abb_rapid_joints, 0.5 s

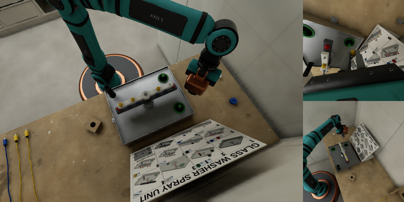R joints -50 4 94 -23 86 101, 529 429 168, 26 -29 -92, 75 67 0, 15. Camera 725 220 712, -36 6 -93, 29 95 -6
MoveAbsJ [-50.4,4.3,93.9,-23.0,85.6,101.3], vmax, fine, tool0;
g_MoveTo 14.9;

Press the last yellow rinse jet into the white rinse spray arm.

MoveAbsJ [-51.2,-5.2,102.4,-22.7,86.4,99.5], vmax, fine, tool0;
g_MoveTo 0.0;
